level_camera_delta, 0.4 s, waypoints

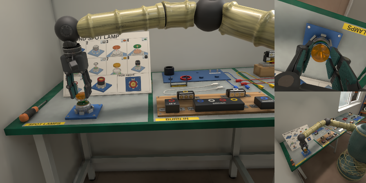R -234 276 768, 0 100 7, -100 0 7, 42. Base. Camera 367, -3 35 93, 100 7 0

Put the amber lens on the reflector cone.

R501501501500500500496 B500500500
